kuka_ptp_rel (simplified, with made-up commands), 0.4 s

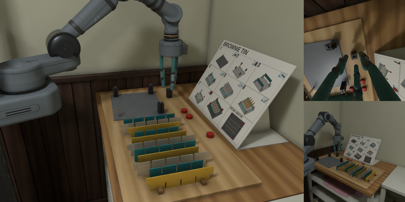R joints -15 23 42 82 -17 65 52, 639 -20 73, 0 0 -100, 98 21 0, 43. Torso joints 727. Base. Camera -9 -873 470, 50 77 -41, 84 -54 0

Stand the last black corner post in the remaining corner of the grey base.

PTP_REL {A1 -0.54, A2 0.75, A3 2.46, A4 1.14, A5 1.34, A6 -4.26, A7 1.13}
GRIP(19.1)
